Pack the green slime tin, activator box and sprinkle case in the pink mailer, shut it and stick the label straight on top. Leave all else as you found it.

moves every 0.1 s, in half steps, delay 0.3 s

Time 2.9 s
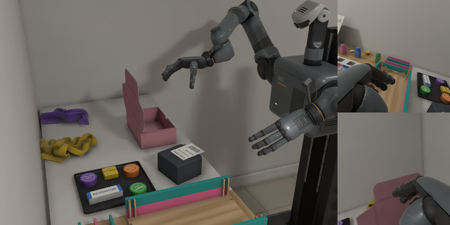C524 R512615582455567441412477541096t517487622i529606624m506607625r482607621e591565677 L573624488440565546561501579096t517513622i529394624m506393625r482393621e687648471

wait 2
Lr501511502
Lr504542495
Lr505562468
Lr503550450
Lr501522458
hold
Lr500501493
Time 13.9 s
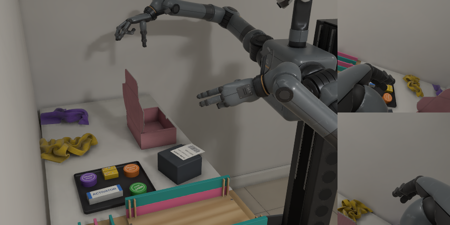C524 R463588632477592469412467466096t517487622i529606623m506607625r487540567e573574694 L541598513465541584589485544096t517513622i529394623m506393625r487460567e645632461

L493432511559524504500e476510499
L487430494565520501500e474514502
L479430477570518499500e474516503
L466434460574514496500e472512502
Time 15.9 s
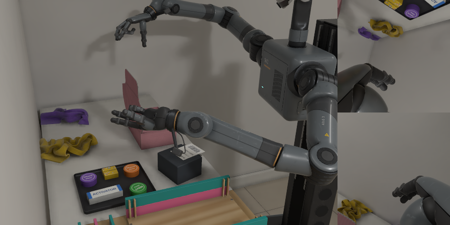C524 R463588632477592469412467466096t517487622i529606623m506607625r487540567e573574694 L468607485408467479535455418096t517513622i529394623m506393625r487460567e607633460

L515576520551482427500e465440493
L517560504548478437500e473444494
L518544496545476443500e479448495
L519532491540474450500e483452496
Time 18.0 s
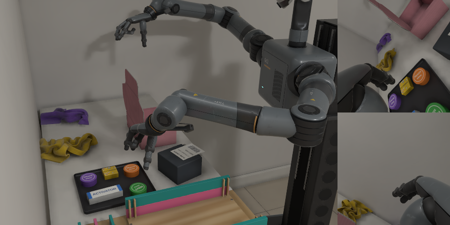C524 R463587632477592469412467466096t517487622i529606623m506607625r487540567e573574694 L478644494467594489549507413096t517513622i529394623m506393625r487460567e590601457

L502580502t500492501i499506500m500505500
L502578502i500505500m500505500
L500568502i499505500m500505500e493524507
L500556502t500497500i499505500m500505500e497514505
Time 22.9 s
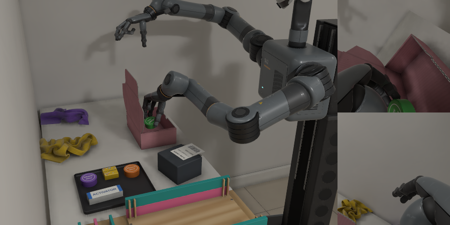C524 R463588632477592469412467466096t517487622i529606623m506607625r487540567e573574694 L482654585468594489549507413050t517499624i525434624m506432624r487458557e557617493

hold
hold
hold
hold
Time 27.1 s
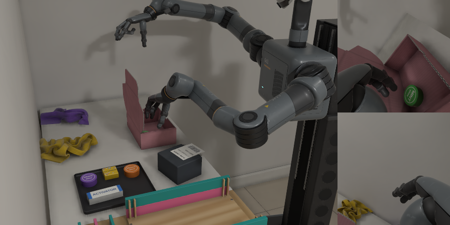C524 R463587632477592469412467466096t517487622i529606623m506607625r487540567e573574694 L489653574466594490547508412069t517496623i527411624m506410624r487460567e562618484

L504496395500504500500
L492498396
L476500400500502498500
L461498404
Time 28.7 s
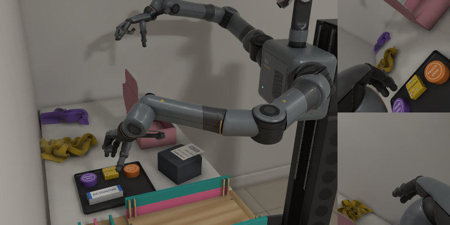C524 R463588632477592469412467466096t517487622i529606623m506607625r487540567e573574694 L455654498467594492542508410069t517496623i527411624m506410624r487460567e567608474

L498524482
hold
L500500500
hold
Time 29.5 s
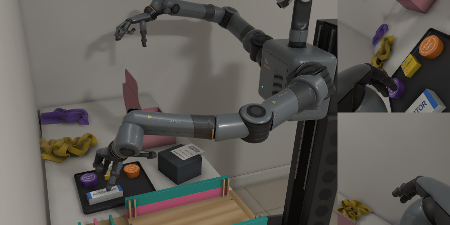C524 R463588632477592469412467466096t517487622i529606623m506607625r487540567e573574694 L452662490466594492542507410069t517496623i527411624m506410624r487460567e563611480

L500498498
hold
hold
hold
L504518497t500494500i499507500m500505500
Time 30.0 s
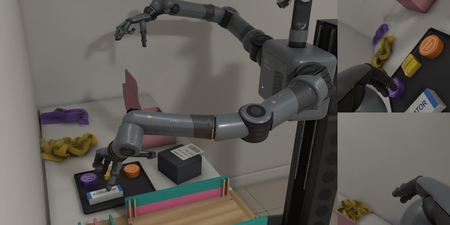C524 R463588632477592469412467466096t517487622i529606623m506607625r487540567e573574694 L452662489466594492542507410069t517496623i527411624m506410624r487460567e563610480

L505538495
L503550495t500494500i499506500m500505500
L502548498t500495500i499505500m500505500
L500542500t500496500i499505500m500505500
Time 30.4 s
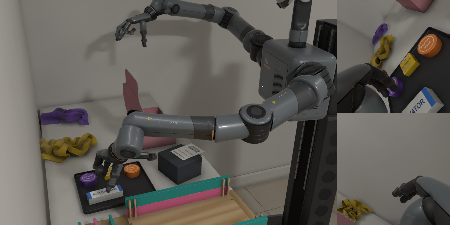C524 R463588632477592469412467466096t517487622i529606623m506607625r487540567e573574694 L452665489466594492542507410063t517493623i527415624m506413624r487460567e563611480

L500532502t500496500i500505500m500505500
L500518502t500496500i500505500m500505500
Lt500496500i500504500m500505500
Lt500496500i500504500m500505500
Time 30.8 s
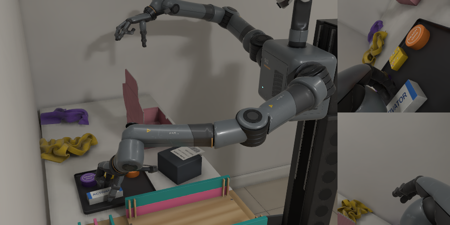C524 R463588632477592469412467466096t517487622i529606623m506607625r487540567e573574694 L452675489466594492542507410049t517487623i526423624m506420625r487460567e562616483

Lt500496500i500504500m500505500
Lt500496500i500504500m500505500
Lt500496500i500504500m500505500
Lt500496500i500504500m500505500
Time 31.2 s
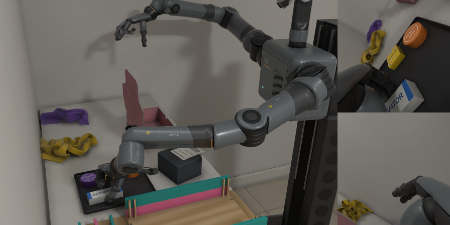C524 R463588632477592469412467466096t517487622i529606623m506607625r487540567e573574694 L452676489466594492542507410040t516483623i526428624m506426625r487460567e561616484

Lt501500500i500504500m500505500
Lt501498500i500499500m500501500
Lt501493499i500501500m500501499r500500499
Lt501489498i500502499m500503498r500500497
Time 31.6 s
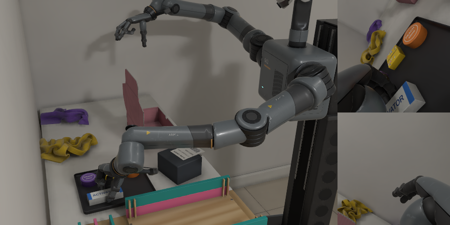C524 R463588632477592469412467466096t517487622i529606623m506607625r487540567e573574694 L452676489466594492542507410034t516482624i525432625m506431625r487460567e561616484

Lt501489498i500504499m500505498
L500496500t501489499i500506499m500506499r500500497
L500476500r500500497
L500450500m500506498r500500497
L502428500t500490498r500500497e510468472
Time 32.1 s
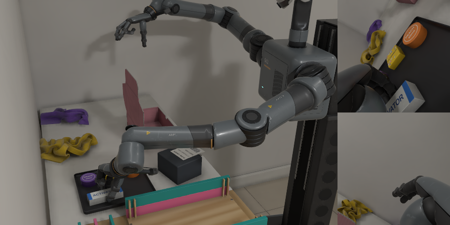C524 R463588632477592469412467466096t517487622i529606623m506607625r487540567e573574694 L452676489466594492542507410032t517479623i526431624m506431624r487460564e561616484

L505416503e512462470
L517416518500502500500t500489498r500499497e525466460
L533426536
L549446552
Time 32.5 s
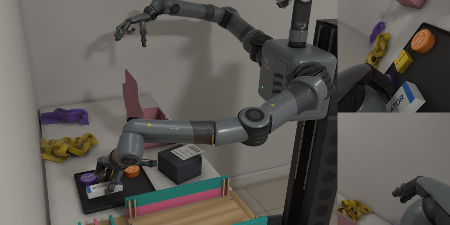C524 R463588632477592469412467466096t517487622i529606623m506607625r487540567e573574694 L452667489466594492542507410031t517479624i525432625m506431625r487460561e563612480

L561468566500502500500t501489498r500499499
L569482575500504498500
L569482577502504498500
L569482577502504500500
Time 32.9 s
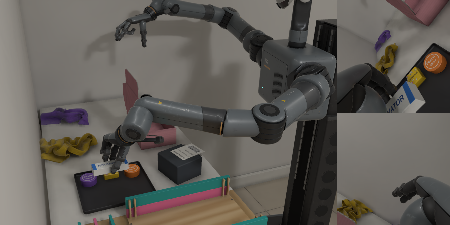C524 R463588632477592469412467466096t517487622i529606623m506607625r487540567e573574694 L461650497466594491542507409031t516480624i525432625m506431624r487459558e574606467

L571484577
L571484577500504500500e528484482
L569484575e520482487
L567484578502504498500e517484490
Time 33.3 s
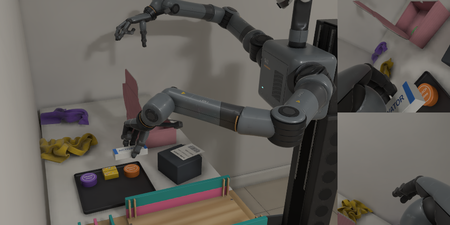C524 R463588632477592469412467466096t517487622i529606623m506607625r487540567e573574694 L474647512466594492540507408031t516479624i525432625m506431624r487458557e581604462

L564488582e509496495
L556494587500502500500e494502503
L547500591500502500500e481514511
L535506596e466524521
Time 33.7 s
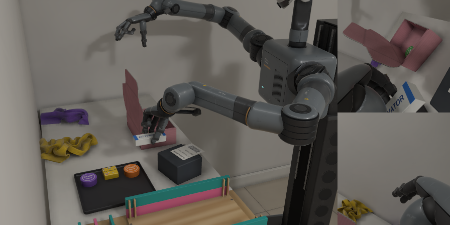C524 R463588632477592469412467466096t517487622i529606623m506607625r487540567e573574694 L489643528466594493538507408031t516479624i525432625m506431624r487458557e586601459

L524512600
L512520601500502500500
L502522601
L489522600
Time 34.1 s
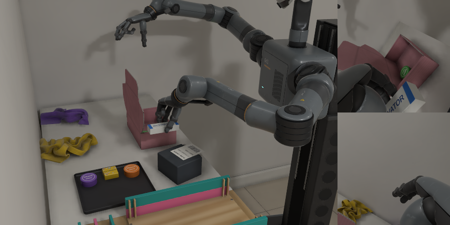C524 R463587632477592469412467466096t517487622i529606623m506607625r487540567e573574694 L499643548466594494537507407031t516479624i525432625m506431624r487458557e582603461

L477520600
L465518596
L456516591
L449514588e449504586
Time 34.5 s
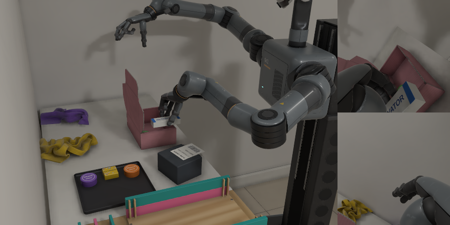C524 R463588632477592469412467466096t517487622i529606623m506607625r487540567e573574694 L500648570466594494536507407031t516479624i525432625m506431624r487458557e569611473

L447514586e455498587
L447514584
L450512577500502502500
L460510564
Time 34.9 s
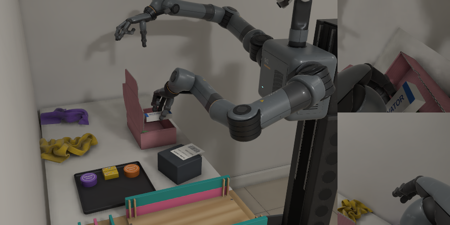C524 R463588632477592469412467466096t517487622i529606623m506607625r487540567e573574694 L491651590467594494536507407031t516479624i525432625m506431624r487458557e557614491

L470506544
L483502523
hold
hold
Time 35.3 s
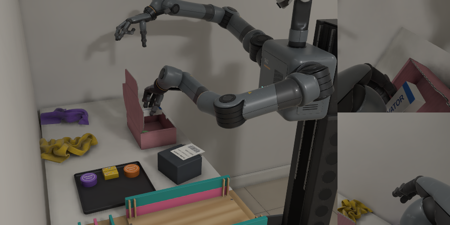C524 R463588632477592469412467466096t517487622i529606623m506607625r487540567e573574694 L481654607467594494535506407031t516479624i525432625m506431624r487458557e550614510

hold
hold
hold
L502520500500498500500
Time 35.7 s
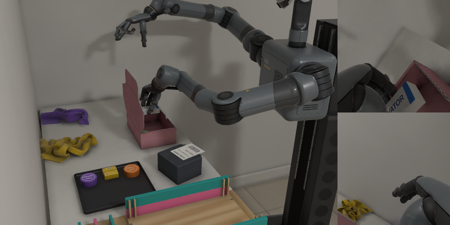C524 R463588632477592469412467466096t517487622i529606623m506607625r487540567e573574694 L479655610466594494535507407031t516479624i525432625m506431624r487458557e549614514

L506542499500496500500
L506558499
L504562499
L502560502
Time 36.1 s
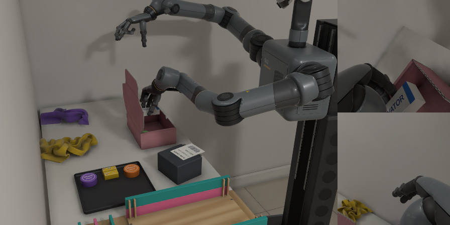C524 R463588632477592469412467466096t517487622i529606623m506607625r487540567e573574694 L479658610466594494536507407031t516479624i525432625m506431624r487458557e550615514

L502554502
L502542498
L502530500
L500516500
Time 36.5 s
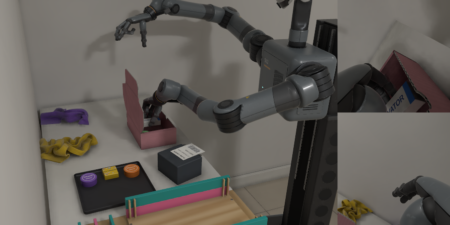C524 R463588632477592469412467466096t517487622i529606623m506607625r487540567e573574694 L480671610466594493537507407031t516479624i525432625m506431624r487458557e552621515

L500504500
hold
hold
Lt501492498i500503499m500503499r500499499
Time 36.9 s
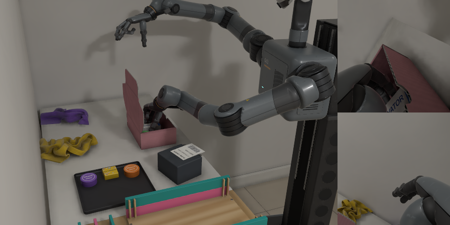C524 R463587632477592469412467466096t517487622i529606623m506607625r487540567e573574694 L480676610466594494537507407031t516480624i525432625m506431624r487458557e553625516

Lt500497500i500501500m500501500r500500499
Lt500501500i500499500m500499500r500501500
Lt500501500i500499500m500499500r500501501
Lt500502500i500498500m500498500
Lt500502500i500497500m500498500
Lt500506500i501492500m500494500r500500501
Lt501512500i502484500m500489500r500501505
Lt502519500i502477500m500485500r500501505
Lt502524499i502475499m500483500r500501506
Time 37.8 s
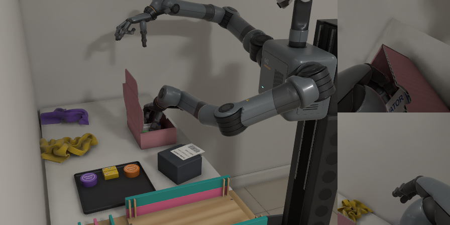C524 R463587632477592469412467466096t517487622i529606623m506607625r487540567e573574694 L480676610466594494537507407036t516482623i526431624m506429625r487458557e553625516

Lt503524497i501487500m500486500r500500505
Lt503519496i500497500m500489499
Lm500492499r500500502
Lt500498501i500502500m500495499
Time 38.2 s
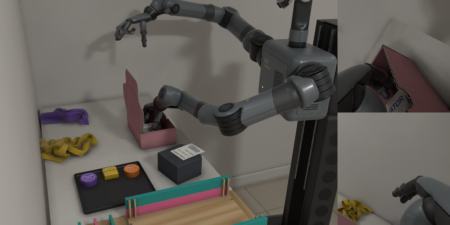C524 R463588632477592469412467466096t517487622i529606623m506607625r487540567e573574694 L480676611466594493537507407072t516498624i528406625m506413625r487460563e553625516

L500494500t499489503
L500484500t498488503m500500501
L500472500t499491502i500502500m500503500e493482495
L500456500t499496500i500500501m500503500e491474493
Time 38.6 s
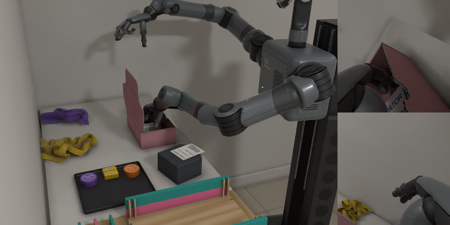C524 R463588632477592469412467466096t517487622i529606623m506607625r487540567e573574694 L480676610466594494537507407096t518516621i528403624m506401624r487460567e553625516

L500438500t500499500m500502500e491468491
L500420500e489462491
L499408494i500500499e488456487
L500402482i500500499e491450477
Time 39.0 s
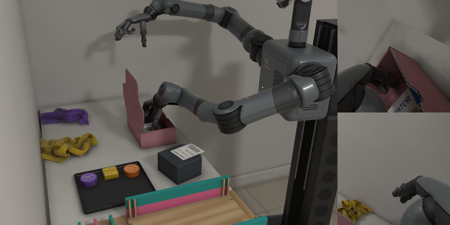C524 R463588632477592469412467466096t517487622i529606623m506607625r487540567e573574694 L480669610466594494537507407083t517503624i528404625m506403624r487460567e551620514

L500400470502500498500
L501402460
L499406452501500496500
L499406450
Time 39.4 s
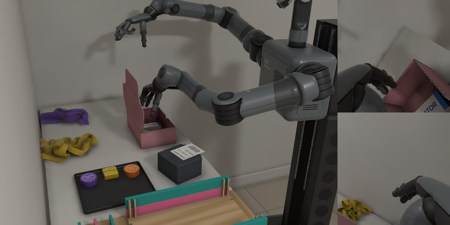C524 R463588632477592469412467466096t517487622i529606623m506607625r487540567e573574694 L480652609466594494537507407083t517503623i528404625m506404624r487460567e549612511

L499404450501500496500
L499404450
L497404450499500496500
L494410444499500496500
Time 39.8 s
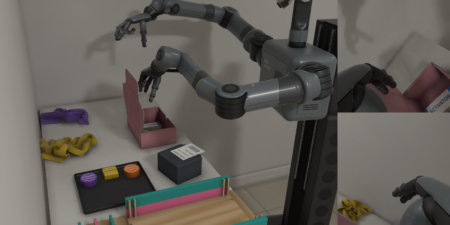C524 R463588632477592469412467466096t517487622i529606623m506607625r487540567e573574694 L480628598468595495537508407083t517503623i528403624m506404624r487460567e550601502

L489418437501502496500
L478438424501502496500
L464464414501500496500e514480472
L454498411501500496500
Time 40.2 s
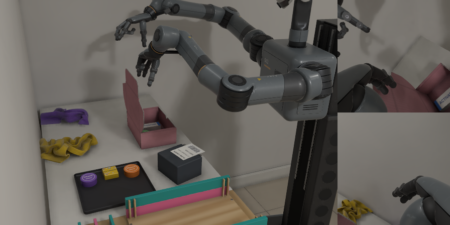C524 R463588632477592469412467466096t517487622i529606623m506607625r487540567e573574694 L480610587470595495537507407083t517503623i528403624m506404624r487460567e551594498

L450524414501500496500
L449546420
L449556424
L454564428500500498500
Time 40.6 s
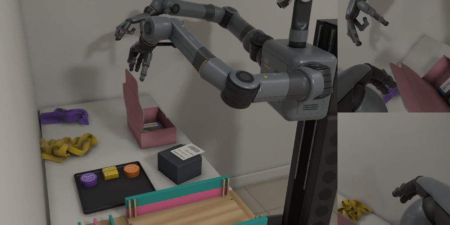C524 R463587632477592469412467466096t517487622i529606623m506607625r487540567e573574694 L473602570472596497536507407083t517503623i528403624m506404624r487460567e554590492

L458568429
L467574432
L475580435500500500500
L482584438
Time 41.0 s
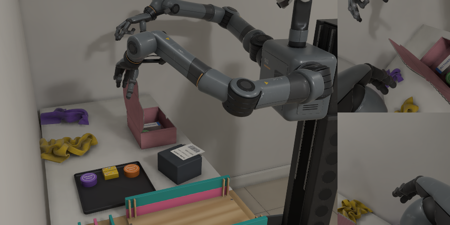C524 R463588632477592469412467466096t517487622i529606623m506607625r487540567e573574694 L461616551475597497536507407083t517503623i528403624m506404624r487460567e555597490

L488586443e514532484
L492588445e512532486
L492590445500500500500e511534492
L493588446e508530497
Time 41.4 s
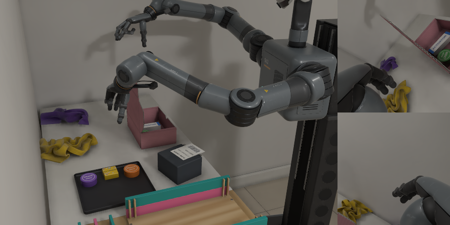C524 R463588632477592469412467466096t517487622i529606623m506607625r487540567e573574694 L456631539475597498536507407083t517503623i528403624m506404624r487460567e556603488

L491582451e503530506
L490566459e501522510
L492548473
L496526484
